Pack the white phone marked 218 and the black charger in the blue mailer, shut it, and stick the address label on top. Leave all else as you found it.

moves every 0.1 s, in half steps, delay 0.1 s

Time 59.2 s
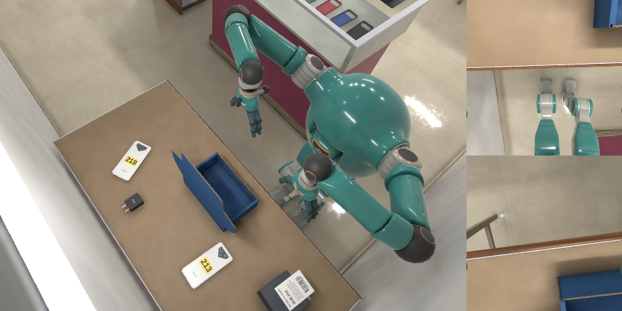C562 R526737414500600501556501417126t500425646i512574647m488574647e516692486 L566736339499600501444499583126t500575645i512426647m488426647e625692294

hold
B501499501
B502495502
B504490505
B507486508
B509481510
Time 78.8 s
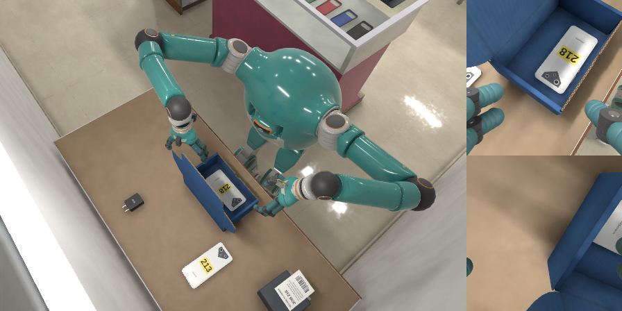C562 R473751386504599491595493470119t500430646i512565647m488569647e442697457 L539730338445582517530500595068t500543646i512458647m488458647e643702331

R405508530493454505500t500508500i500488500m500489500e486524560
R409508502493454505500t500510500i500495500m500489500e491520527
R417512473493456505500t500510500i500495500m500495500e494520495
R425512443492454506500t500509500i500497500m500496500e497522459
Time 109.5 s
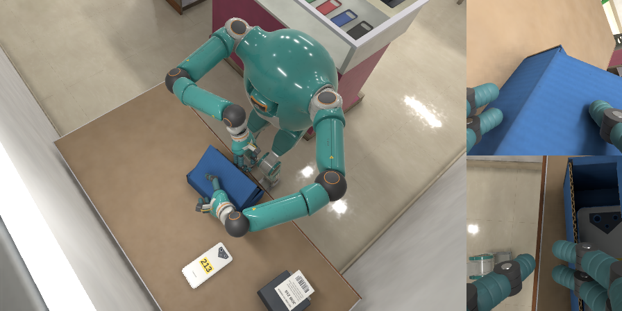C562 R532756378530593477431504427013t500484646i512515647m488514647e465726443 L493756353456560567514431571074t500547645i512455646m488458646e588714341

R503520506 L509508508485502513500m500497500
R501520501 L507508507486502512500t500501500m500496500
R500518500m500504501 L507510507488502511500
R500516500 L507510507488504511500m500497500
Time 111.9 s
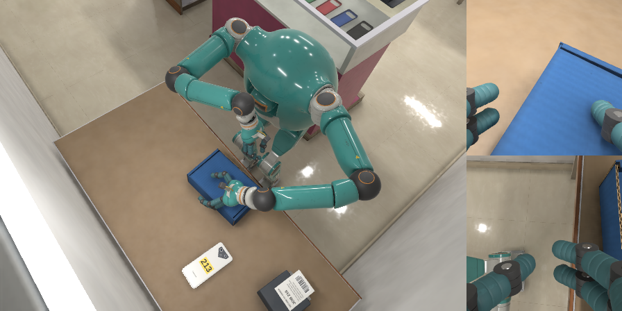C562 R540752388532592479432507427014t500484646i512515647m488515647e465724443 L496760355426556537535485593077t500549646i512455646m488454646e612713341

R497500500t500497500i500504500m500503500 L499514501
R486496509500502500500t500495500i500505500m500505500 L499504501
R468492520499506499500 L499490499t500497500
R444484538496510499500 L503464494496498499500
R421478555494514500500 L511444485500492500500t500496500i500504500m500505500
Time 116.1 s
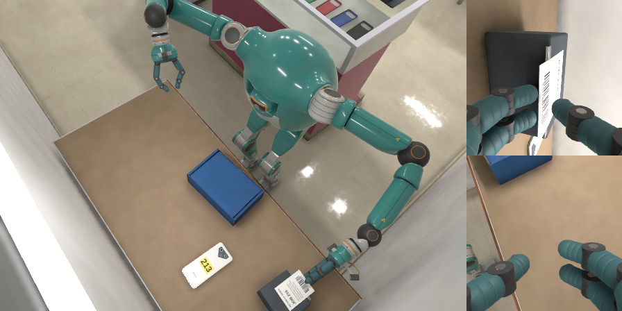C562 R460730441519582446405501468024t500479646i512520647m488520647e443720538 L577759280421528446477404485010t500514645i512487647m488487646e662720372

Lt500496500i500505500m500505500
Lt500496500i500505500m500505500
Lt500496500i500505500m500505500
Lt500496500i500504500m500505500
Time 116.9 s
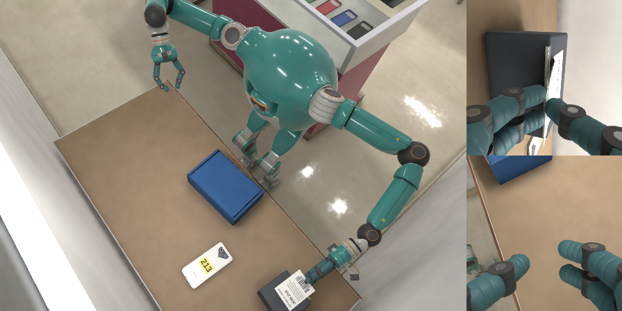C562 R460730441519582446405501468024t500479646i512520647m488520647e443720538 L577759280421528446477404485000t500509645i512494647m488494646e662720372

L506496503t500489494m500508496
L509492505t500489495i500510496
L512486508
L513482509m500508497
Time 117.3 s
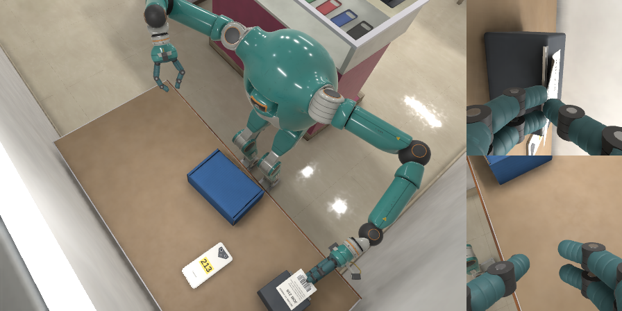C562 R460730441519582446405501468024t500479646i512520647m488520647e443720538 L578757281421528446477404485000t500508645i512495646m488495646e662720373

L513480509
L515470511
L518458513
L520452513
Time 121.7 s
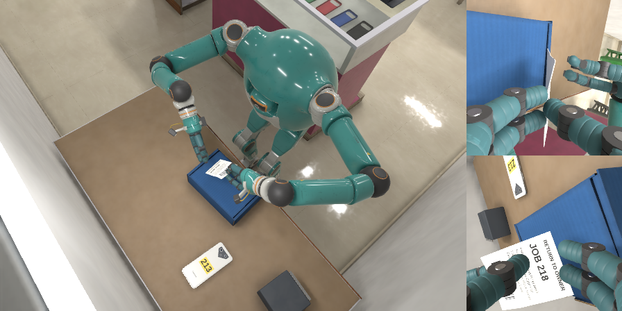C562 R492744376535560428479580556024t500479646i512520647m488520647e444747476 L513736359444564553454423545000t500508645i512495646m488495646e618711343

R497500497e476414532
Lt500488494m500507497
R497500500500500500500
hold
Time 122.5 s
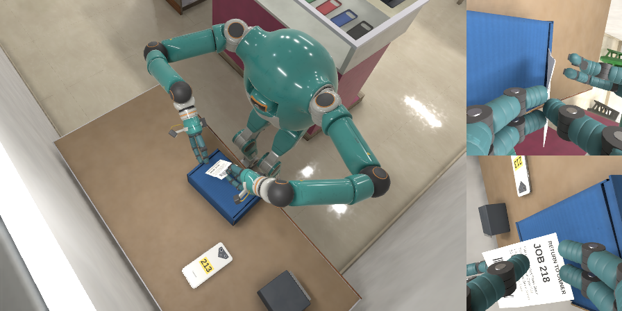C562 R492744375535559427474581553024t500479646i512520647m488520647e440733481 L513737359444564553454423544000t500508645i512495646m488495646e618711343

R503502500 L508542497500502500500
R508504494 L510544495
R515506487 L510538495
R527510476 L508532494
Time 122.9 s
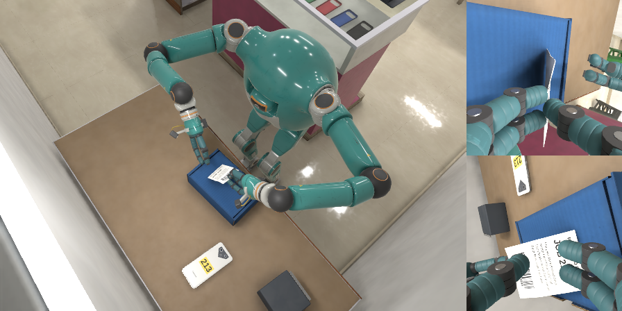C562 R493744374535559427474581553024t500479646i512520647m488520647e440734480 L515745358445564553454423545000t500508645i512495646m488495646e620713343

R540514468 L507528493
R545516462 L508526491
R545518462 L508524494
R541520467 L507518495
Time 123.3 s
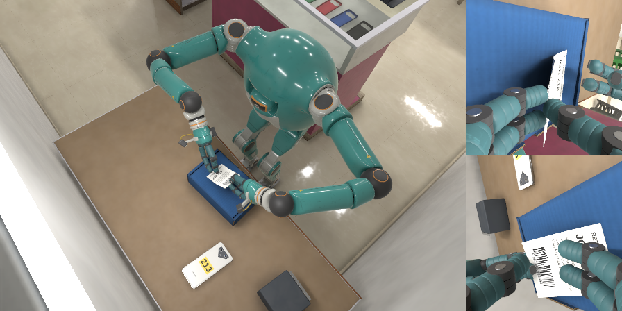C562 R502747367535559427474581553024t500479646i512520647m488520647e443735472 L517751356445564553454423545000t500508645i512495646m488495646e621714344

R533522473 L504512496
R520524483
R511528491500498500500
R505528494
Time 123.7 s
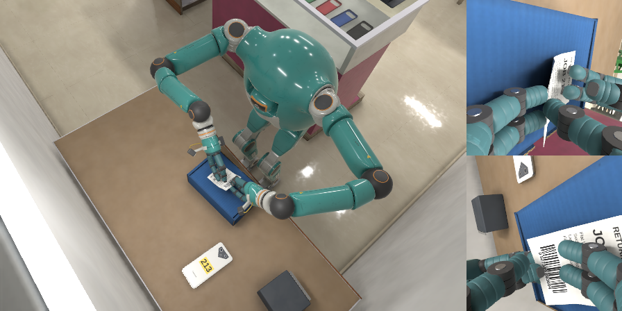C562 R508752362535559427474581553024t500479646i512520647m488520647e447737465 L518753356445564553454423545000t500508645i512495646m488495646e622715344

R504526496
R503522497
R503522497 L500500500
R503520497i500505501m500505501
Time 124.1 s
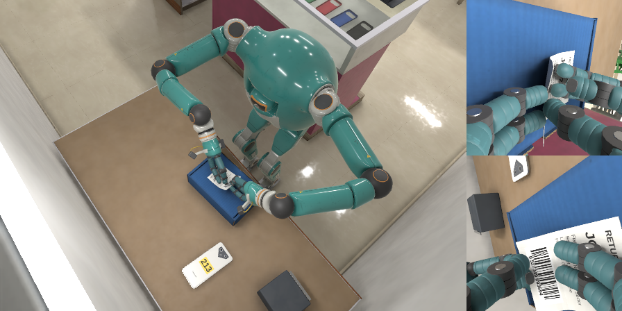C562 R509755362536559427473581552020t500479646i512515646m488516646e448740465 L517753356445564553454424545000t500508645i512495646m488495646e622715344

Ri500507501
Ri500508502m500508502
Ri500510502m500509502
Ri500511502m500510502 Lt500491496i500507497m500505498
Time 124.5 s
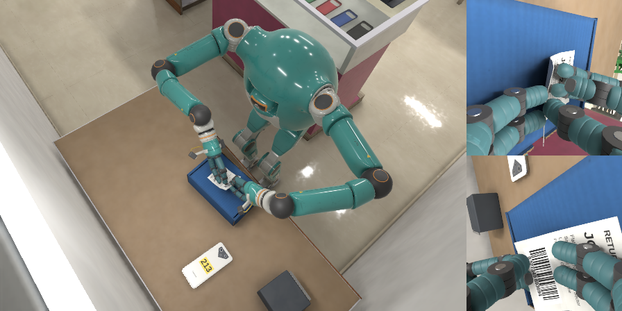C562 R509756362536559428473581552019t500479646i512514645m488515645e448740465 L517753356445564553454424545000t500508645i512495646m488495646e622715344

Ri500511502m500510502 Lt500497499i500502499m500502500
Ri500512503m500511503 Lt500501500i500499500m500499500
Ri500512503 Lt500502500i500498500m500498500
Ri500513503m500511503 Lt500503500i500497500m500496500
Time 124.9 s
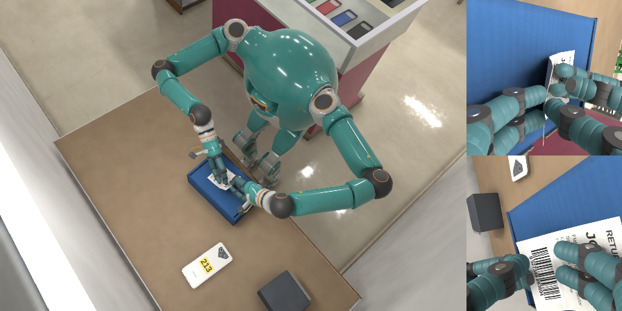C562 R509755362536559428473581552020t500479646i512516646m488517646e448740464 L518753356445564553454423545000t500509645i512494647m488494647e622715344

Ri500513502m500511502 Lt500504500i500496500m500495500
Ri500513502m500512502 Lt500505500i500491500m500491500
Ri500513502 Lt500504500i500491499m500491500
Ri500514503 Lt500503500i500492499m500492500
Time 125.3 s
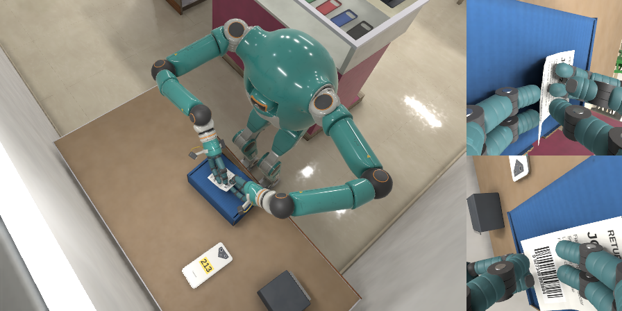C562 R509755362536559428473581552022t500479646i512518646m488518647e448740464 L517753356445564553454423545009t500513645i512487647m488488647e622715344

Ri500514502 Li500498500
Rm500512502 Li500501500
Li500503500
Ri500514502 Li500503500m500500499
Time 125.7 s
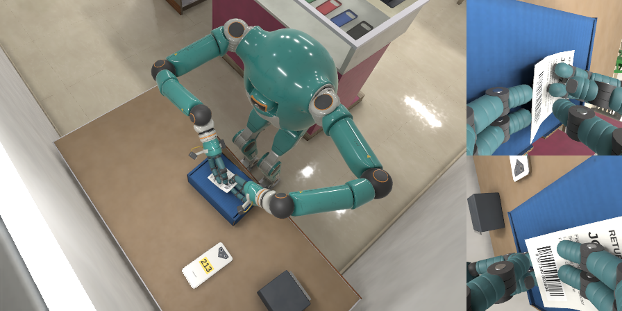C562 R509755362536559427473581552023t500479646i512519647m488519647e448740464 L517753356445564553454423545016t500516645i512483647m488482647e622715344

L501500496i500503500
Rm500512502 L501500496m500502500
Ri500514502 L501500496m500503501
L503500494
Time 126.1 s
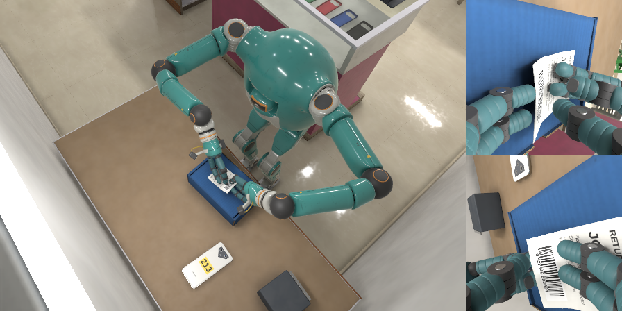C562 R509755362536559427473581552023t500479646i512519647m488519647e448739464 L518753356445564553454423545015t500516645i512485647m488483646e622715344

L503500494m500502500
Ri500514502 L504500496
Ri500514502 L504502496
Li500499500
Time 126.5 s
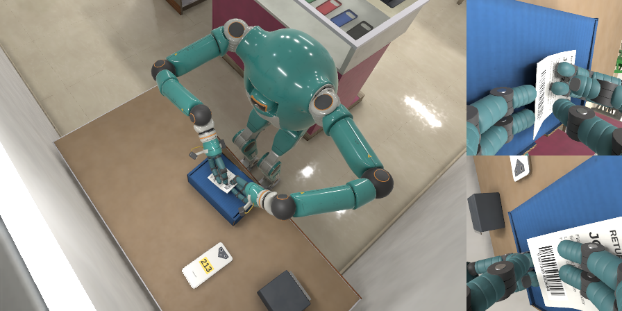C562 R509755362536559427472581552023t500479646i512519647m488520647e448739464 L519753355445564553454423545013t500516645i512485647m488485647e623715344

L501500496
Rm500512501
Ri500515502
hold
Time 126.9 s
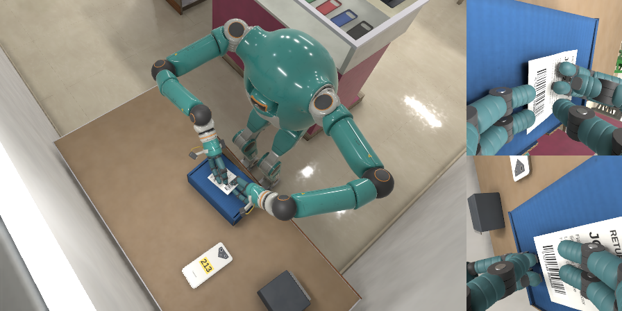C562 R509755361536559427473581552024t500479646i512520647m488520646e448739464 L519753354445564553454423545014t500516645i512485647m488485647e623715344

hold
hold
Ri500514502m500511502 L499502499
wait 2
L503502494
L508500488
L516498482
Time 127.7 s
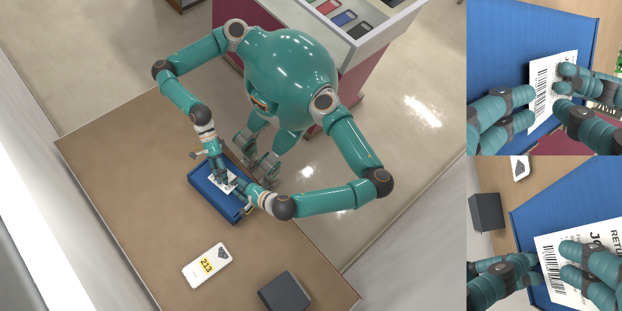C562 R509755361536559427472581552024t500479646i512520647m488520647e448739464 L519753354445564553454423545014t500516645i512485647m488485647e623715344

L523496480501496499500
L531496493500482500500
Rm500510502 L536496511500468503500
L535496527502460504500
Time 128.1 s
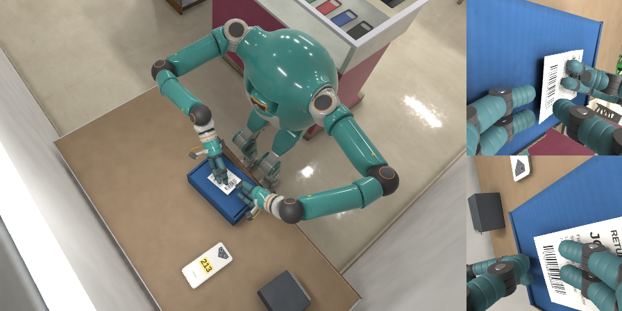C562 R509755361536559427473581552024t500479646i512520647m488520647e448739464 L524753351442564550451423542014t500516645i512485647m488485647e629713347

Ri500513502 L533500532504458504500
L520510523503472503500
L509516511501486501500
L501518501
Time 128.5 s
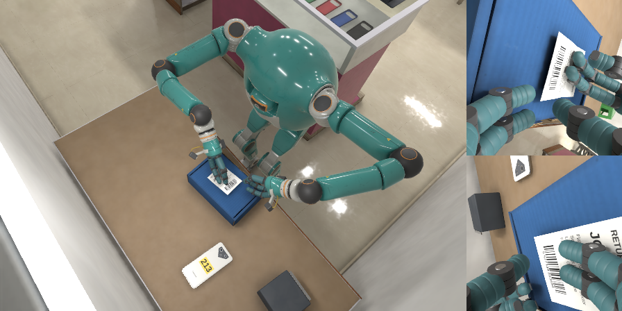C562 R509755361536559427472581552024t500479646i512520647m488520647e448739464 L530753357429562533444421526014t500516645i512485647m488485646e643704357

L500512497
L500506497
Rm500509502
hold
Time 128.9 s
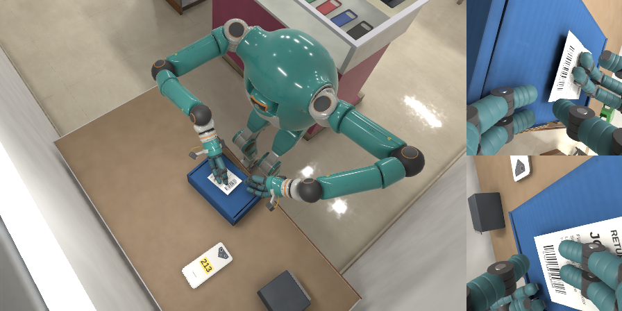C562 R509755361536559427472581552024t500479646i512520647m488520647e448739464 L531755357428562532444421525013t500516645i512486646m488486646e643704357

hold
L499504499
hold
L499506499i500497501m500499501
hold
Li500496501m500498501
L499506499
Rm500508501 Li500495501m500497500
Ri500513502
Li500494501
Li500493502m500496501
Ri500513502
R500522497 Li500493502
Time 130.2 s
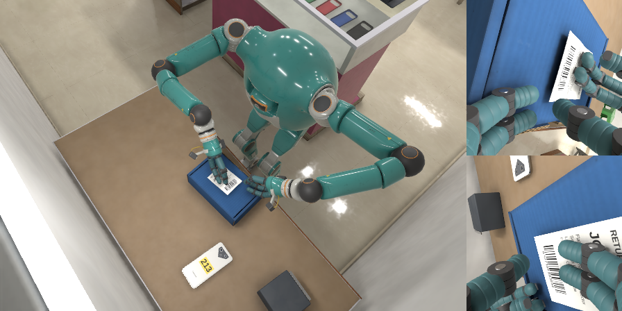C562 R509755362536559427472581552024t500479646i512520647m488520647e448739464 L531756357428562531443421525012t500516645i512487646m488486646e643704357

R497520492 Li500493502m500496501
R498516482 L499508499i500492502m500495501
R501514469
R511514458m500506501 L499508499
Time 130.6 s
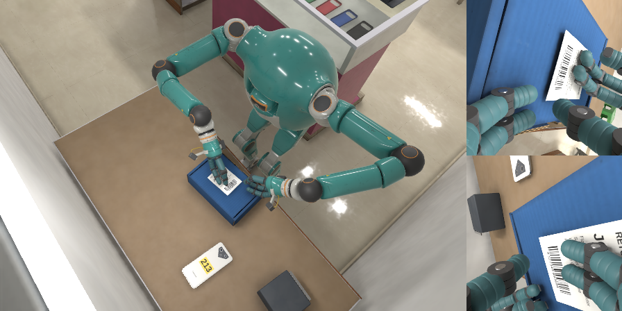C562 R509754360536559428473580553026t500479646i512523647m488523647e449739463 L531755357428562531444421525013t500516645i512486646m488486646e643704357

R523516456i500508501m500504501
R533518457i500506501 Li500492502m500496502
R538518459i500505501m500502501 Lm500496502
R537516466i500504501m500501500
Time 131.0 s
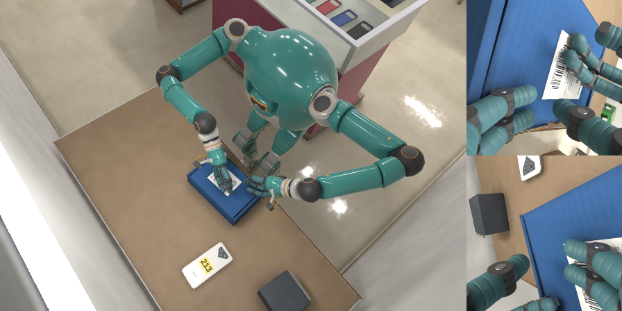C562 R514754352535560428472580553028t500479646i512524648m488524648e453738456 L531755357428562531443422525013t500516645i512486647m488485647e643704357

R536516476i500504501m500501500 Lm500496501
R532516494i500504501m500500499
R526514516i500504501m500499500
R511512532i500504500
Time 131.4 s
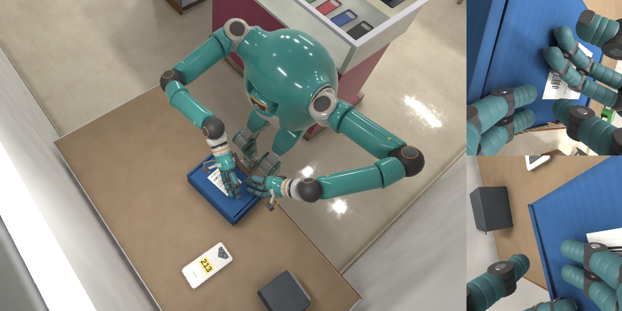C562 R521755349535559428472580553025t500479646i512521647m488521647e458738450 L531755357428562531443422525013t500516645i512486647m488485647e643704357

R490512537 Li500491502
R475510537
R466508537
R464508537
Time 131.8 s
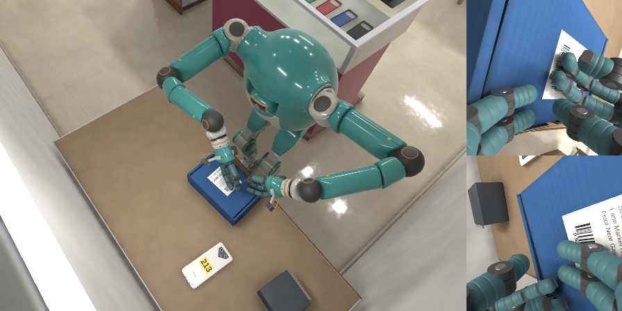C562 R519755357536559427473581552023t500479646i512519646m488519647e454739455 L531755357428562531443421525013t500516645i512486647m488485647e643704357

R464508537
R468500533 L499504499m500496500
R474488525i500507502 L499496499
R480472525 L503478497
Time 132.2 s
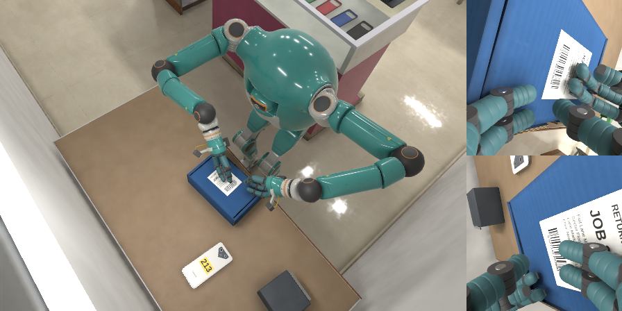C562 R512754364536559428473581552025t500479646i512522647m488521647e448739464 L531755357428562532443421525014t500516645i512485647m488484647e643704357

R483454531i500500501m500499499 L512458492i500493501m500499500
R477448549t500496500i500499499m500502500 L530442484t500504500i500498499m500499500
R466452577 L554434473i500502498
R458458597t500492500i500504499m500507500 L570432464t500510500i500498498m500494499
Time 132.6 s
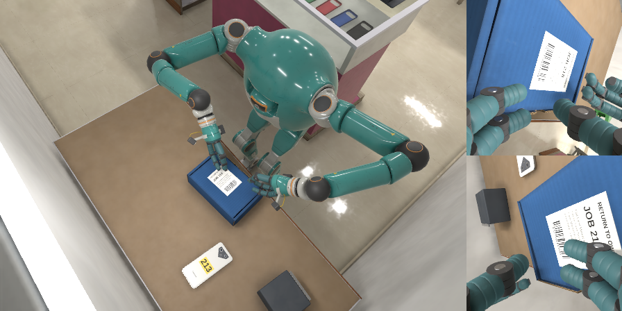C562 R507745373536559428473581552028t500477646i512524648m488521647e444734470 L536745355428562532444421525021t500517645i512478648m488481647e646701361

R455462603t500492500i500506500m500508500 L579434461t500514500i500491499m500488499
R455462600i500506500 L569446465t500508500i500495500m500493500
R458464597t500491500i500510500m500510500 L547464475t500511500i500489500m500488500
R464470581t500495500i500506500m500506500 L523482486t500515500i500484500m500484500
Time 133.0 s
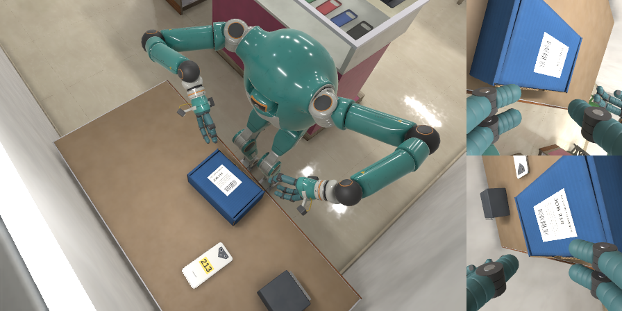C562 R497736395536559427473581552043t500469646i512529647m488529647e437729492 L551732347428561531444421525039t500529645i512473647m488473646e654696371

R474480555t500488500i500512500m500512500 L510494495m500485500
R486490530m500510500
Lt500504500
hold
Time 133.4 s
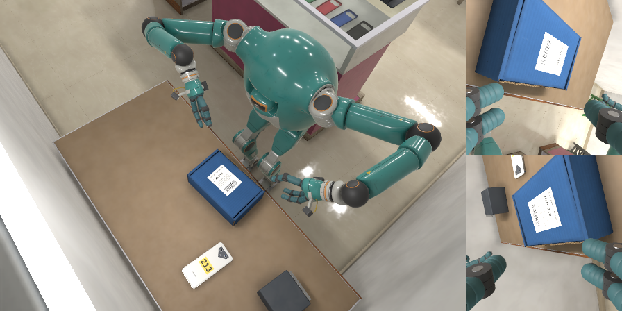C562 R492733405536559428473581553066t500458646i512541647m488541647e436726507 L553731346428561532444421525068t500543645i512458647m488458647e655695373

hold
hold
R500500500
hold
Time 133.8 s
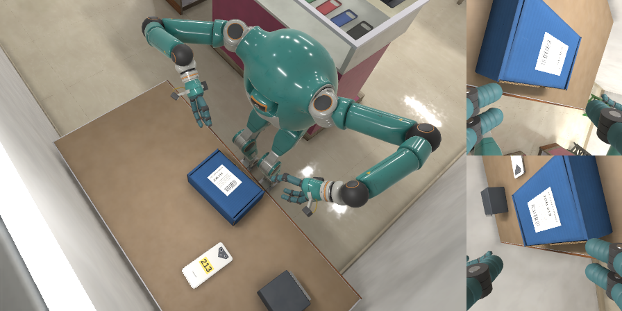C562 R492733405536559428473581553069t500456646i512542647m488543647e436726507 L553731346428562532444421525070t500544645i512457646m488457647e655695372

hold
hold
hold
hold
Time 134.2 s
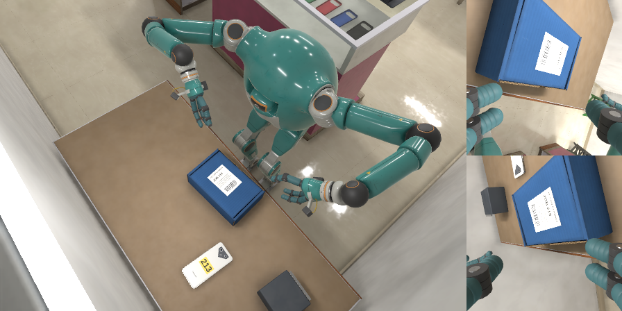C562 R492733405536559428473581553069t500456646i512542647m488543647e436726507 L553731346428562532444421525070t500544645i512457646m488457647e655695372

done
